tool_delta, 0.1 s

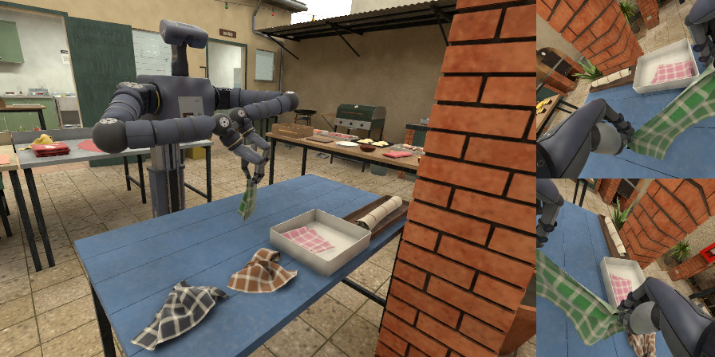R -41 317 900, 2 100 0, 100 -2 0, 0, tips 16 40 124, 22 52 126, 1 51 125, -13 47 122, -28 49 109. L -23 318 1109, -1 100 -1, -98 -1 21, 0, tips 16 -42 124, 22 -52 126, 7 -49 125, -13 -47 121, -28 -49 109. Base. Camera 529, 1 32 95, 100 -4 0

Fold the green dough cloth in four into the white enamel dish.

R513521501500500499500t505539478i496475487m504489495r500501500l500501500 L482483501500500500500t505463477i496526487m498510494r500500500l500499500 B500500500
